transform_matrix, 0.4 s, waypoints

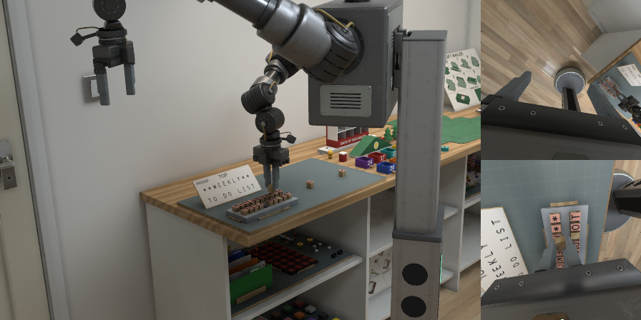R 353 -237 83, 0 0 -100, -93 36 0, 19. L 563 288 473, 0 0 -100, 0 -100 0, 110. Base. Camera -202 1567 750, 33 -90 -30, -94 -33 -4
right matrix: -0.361 -0.933 0.001 0.353 -0.933 0.361 0.003 -0.237 -0.003 0.000 -1.000 0.083; gripper: 0.019
left matrix: 1.000 0.000 0.000 0.563 0.000 -1.000 0.001 0.288 0.000 -0.001 -1.000 0.473; gripper: 0.110
base: 0.000 0.000 0.000

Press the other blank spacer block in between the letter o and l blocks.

right matrix: -0.489 -0.872 0.002 0.356 -0.872 0.489 -0.001 -0.167 0.000 -0.002 -1.000 0.078; gripper: 0.010
left matrix: 1.000 0.000 0.000 0.563 0.000 -1.000 0.000 0.289 0.000 0.000 -1.000 0.473
